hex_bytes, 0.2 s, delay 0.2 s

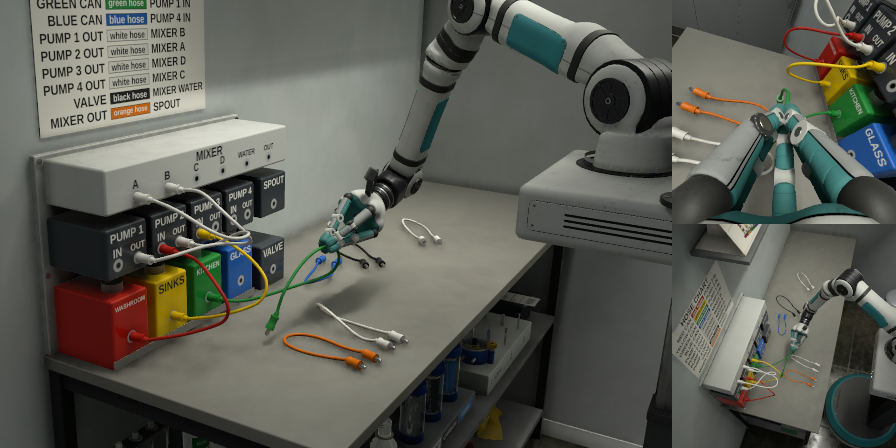R 3 470 1435, -59 35 -72, -53 51 68, 2, tips 0 -7 150, 8 -2 151, 4 8 151, -6 10 152, -10 -5 152. Base. Camera 641, 1 29 96, 100 -3 0

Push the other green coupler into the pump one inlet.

800800800800800800E98800800800800800800800800800800800800800800800800800800
